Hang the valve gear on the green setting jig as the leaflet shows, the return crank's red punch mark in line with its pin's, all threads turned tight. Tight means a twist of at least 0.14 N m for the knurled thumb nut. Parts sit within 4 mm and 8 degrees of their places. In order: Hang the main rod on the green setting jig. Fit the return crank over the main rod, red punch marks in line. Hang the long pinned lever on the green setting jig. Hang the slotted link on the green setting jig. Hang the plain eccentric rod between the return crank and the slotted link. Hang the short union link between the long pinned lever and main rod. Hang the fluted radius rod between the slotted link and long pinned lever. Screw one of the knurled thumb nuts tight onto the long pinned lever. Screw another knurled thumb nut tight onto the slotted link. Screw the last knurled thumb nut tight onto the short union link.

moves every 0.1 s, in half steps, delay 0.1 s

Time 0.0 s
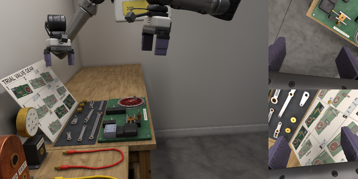C518 R412545497499598478427485433094e388535577 L511528439485599498465497594094e586493484

hold
B499500504
B495500513
B490500527
B485500541
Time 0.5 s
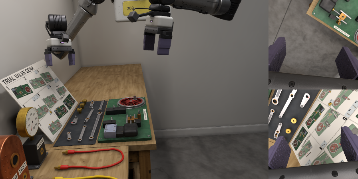C518 R415545495500598478430485430094e389535575 L516528441485599497462497592094e589493488

B482501554
B478502564
B475502572
B474504577
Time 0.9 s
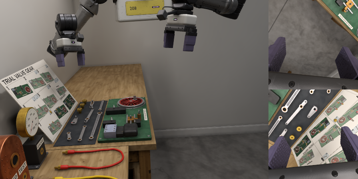C518 R432545489504598479443485419094e392535562 L540528452486599494446497584094e604493512

B474506579
B475507580
B476508577
B479508572
